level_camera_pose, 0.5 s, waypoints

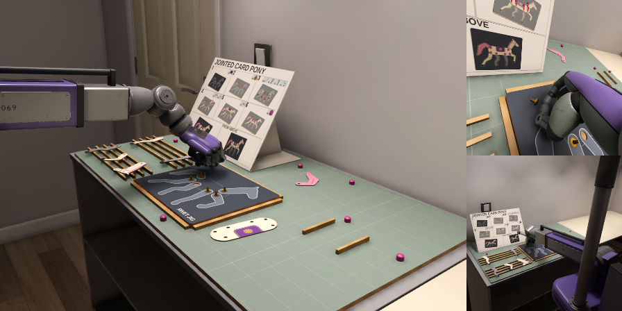R -66 427 1121, 4 98 18, 97 0 -23, 0, tips 18 40 102, 20 52 101, 7 33 70, -8 29 64, -17 31 56. Base. Camera 452, 0 33 94, 100 0 0
R483607530504598518597500477000t500500500i500500500m500500500r500500500l500500500 B500500500

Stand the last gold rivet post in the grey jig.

R484607531509592538597500477000t500504500i500497499r500500499l500500501
